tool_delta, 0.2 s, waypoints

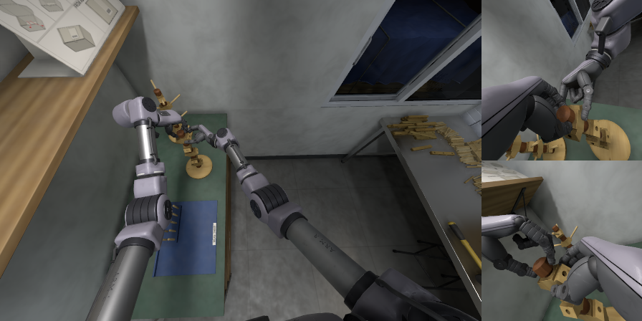R -255 630 433, -94 28 -19, -19 0 98, 28, tips 15 24 124, 22 67 125, 5 67 125, -12 43 56, -28 40 51. L -273 588 429, -1 100 2, -68 1 -73, 23, tips 16 -28 124, 22 -69 125, 5 -64 125, -12 -43 55, -28 -40 51. Base. Camera 965, 0 90 44, 100 0 0

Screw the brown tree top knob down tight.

R500498500500500500486t502524493i499488497m500488494r500500500l500499500 L500500501499500501486t500498499i500501500m500500500r500500500l500501500 B500500500
